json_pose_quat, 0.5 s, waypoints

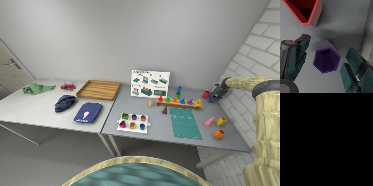R 946 -676 871, 17 -2 -98, -12 -99 0, 65. Base. Camera 134 10 1569, 74 10 -66, 13 -99 0
{"arm": {"position": [0.946, -0.676, 0.871], "rotation": [0.006, 0.994, -0.059, 0.086], "gripper": 0.065}, "base": [0.000, 0.000, 0.000]}

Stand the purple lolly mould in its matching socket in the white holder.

{"arm": {"position": [0.945, -0.677, 0.871], "gripper": 0.028}}
